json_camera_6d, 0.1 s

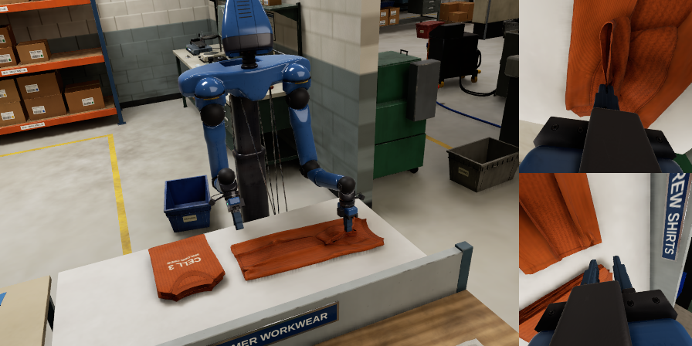R -86 229 1837, 26 96 -12, 17 -17 -97, 29. L 408 256 1986, 11 92 39, -37 -32 87, 2. Base. Camera 2022, -8 -89 -45
{"right": {"position": [-0.086, 0.229, 1.837], "rotation": [0.950, -0.230, 0.210, 0.172, -0.172, -0.970], "gripper": 0.029}, "left": {"position": [0.408, 0.256, 1.986], "rotation": [-0.922, 0.238, -0.307, -0.373, -0.323, 0.870], "gripper": 0.002}, "base": [0.000, 0.000, 0.000]}

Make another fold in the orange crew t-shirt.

{"right": {"position": [-0.086, 0.229, 1.837], "rotation": [0.950, -0.229, 0.210, 0.172, -0.174, -0.970], "gripper": 0.029}, "left": {"position": [0.401, 0.243, 1.994], "rotation": [-0.912, 0.240, -0.332, -0.388, -0.242, 0.889], "gripper": 0.001}, "base": [0.000, 0.000, 0.000]}
